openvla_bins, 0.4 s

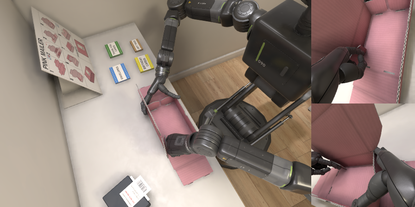R 32 15 834, 43 90 -7, -90 43 -3, 96, tips 18 -32 110, 19 129 108, 4 128 111, -13 127 107, -30 123 86. L 99 175 744, 20 55 81, 90 23 -38, 0, tips 32 -78 94, 30 -110 122, 5 -40 64, -10 -38 59, -22 -37 54. Base. Camera 781, -5 -50 -86

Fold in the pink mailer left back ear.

128 128 128 128 128 128 255 128 127 127 129 127 129 128 128 128 128 128 128 128 128 128 127 128 129 128 128 128 0 128 128 128 128 127 127 128 128 128 128 128 128 128 128 128 128 128 128
